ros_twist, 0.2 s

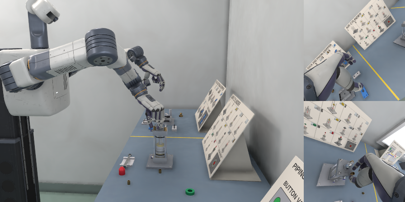R 539 -23 176, -1 0 -100, 91 -42 0, 9, tips 15 30 124, 15 64 126, 6 44 73, -10 39 64, -21 39 58. L 499 370 273, 0 0 -100, -98 17 0, 72, tips 15 -4 124, 23 -90 126, 6 -90 125, -10 -40 66, -21 -39 59. Base. Camera 629 -1146 517, -9 98 -20, 100 9 -1

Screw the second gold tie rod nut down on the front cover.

right_twist: {linear: {x: 0.000, y: 0.003, z: 0.003}, angular: {x: 0.03, y: -0.01, z: 1.75}}
right_gripper: {position: 0.009}
right_thumb: {thumb_x: 0.000, thumb_y: 0.000, thumb_z: 0.000}
right_index: {index_x: 0.000, index_y: 0.000, index_z: 0.000}
right_middle: {middle_x: 0.000, middle_y: 0.000, middle_z: 0.000}
right_ring: {ring_x: 0.000, ring_y: 0.000, ring_z: 0.008}
right_little: {little_x: 0.000, little_y: 0.000, little_z: 0.000}
left_twist: {linear: {x: 0.000, y: 0.000, z: 0.000}, angular: {x: 0.00, y: 0.00, z: 0.00}}
left_gripper: {position: 0.072}
left_thumb: {thumb_x: 0.000, thumb_y: 0.000, thumb_z: 0.000}
left_index: {index_x: 0.000, index_y: 0.000, index_z: 0.000}
left_middle: {middle_x: 0.000, middle_y: 0.000, middle_z: 0.000}
left_ring: {ring_x: 0.000, ring_y: 0.000, ring_z: 0.000}
left_little: {little_x: 0.000, little_y: 0.000, little_z: 0.000}
cmd_vel: {linear: {x: 0.000, y: 0.000}, angular: {z: 0.00}}
